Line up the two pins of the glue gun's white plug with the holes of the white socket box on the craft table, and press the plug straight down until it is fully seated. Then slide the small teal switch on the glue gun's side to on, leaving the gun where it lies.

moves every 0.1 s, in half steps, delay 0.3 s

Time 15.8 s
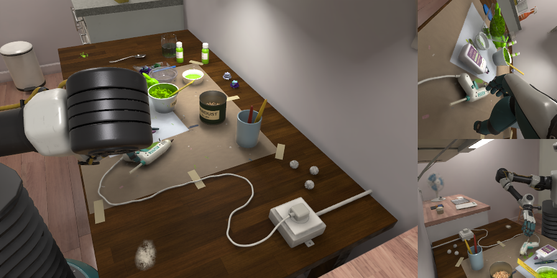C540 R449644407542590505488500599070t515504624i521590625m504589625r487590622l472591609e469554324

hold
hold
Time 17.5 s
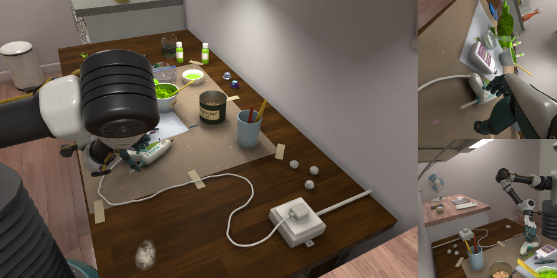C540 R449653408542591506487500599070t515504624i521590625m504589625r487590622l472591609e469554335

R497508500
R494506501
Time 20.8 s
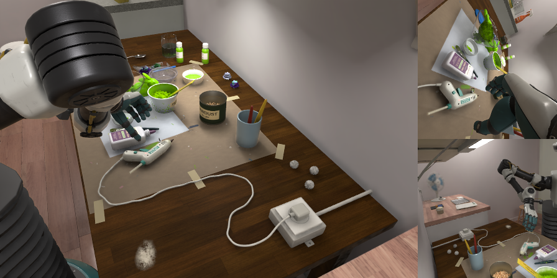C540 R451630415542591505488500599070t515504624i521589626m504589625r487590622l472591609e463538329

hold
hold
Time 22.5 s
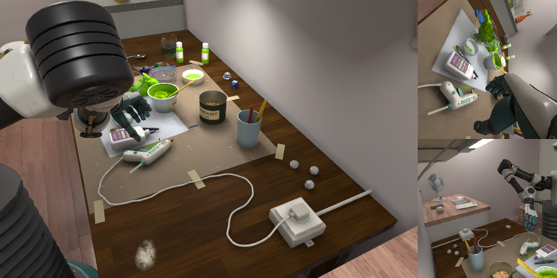C540 R451630415542591505488500599070t515504624i521589626m504589625r487590622l472591609e463538330

hold
hold
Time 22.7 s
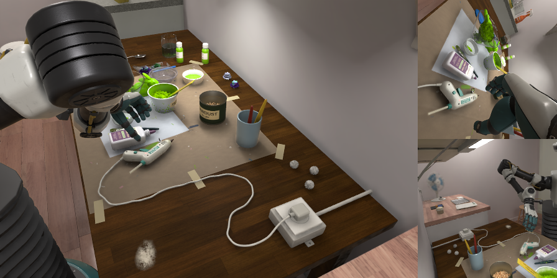C540 R451630415542591505488500599070t515504624i521589626m504589625r487590622l472591609e463538330

hold
hold
hold
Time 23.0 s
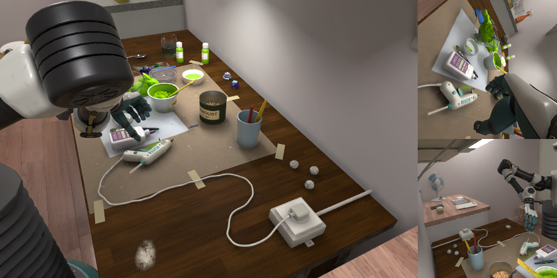C540 R451630415542591505488500599070t515504624i521589626m504589625r487590622l472591609e463538330

hold
hold
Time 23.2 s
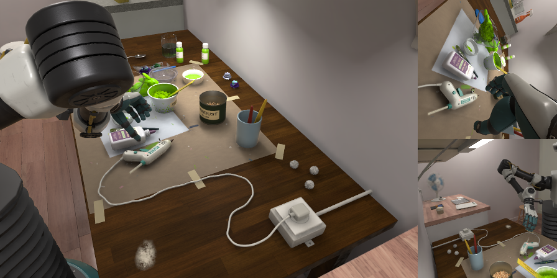C540 R451630415542591505488500599070t515504624i521589626m504589625r487590622l472591609e463538330

hold
hold
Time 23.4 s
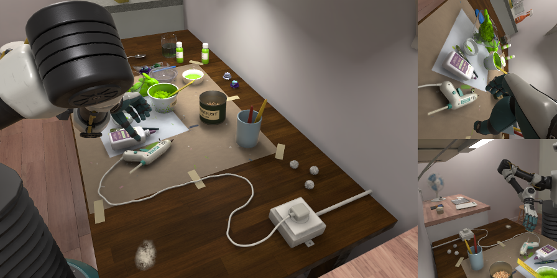C540 R451630415542591505488500599070t515504624i521589626m504589625r487590622l472591609e463538330

hold
hold
hold
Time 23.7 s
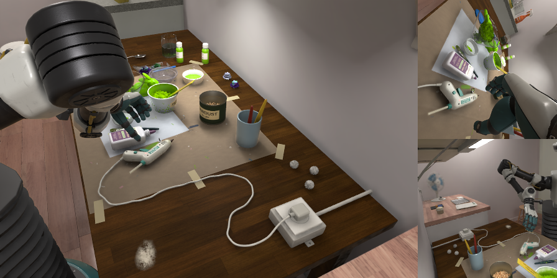C540 R451630415542591505488500599070t515504624i521589626m504589625r487590622l472591609e463538330

done
